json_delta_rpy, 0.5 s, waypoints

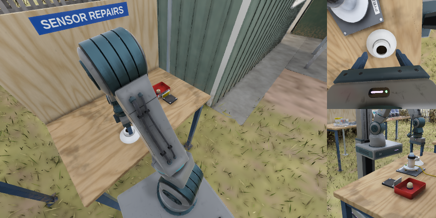R 457 58 82, -1 0 -100, -100 0 1, 83. Base. Camera -9 109 695, 57 -35 -74, -53 -85 0

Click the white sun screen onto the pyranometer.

{"arm": {"position": {"x": -0.4, "y": 0.8, "z": -18.3}, "rotation": {"roll": -0.2, "pitch": -0.5, "yaw": -0.6}, "grip": 0.69}}
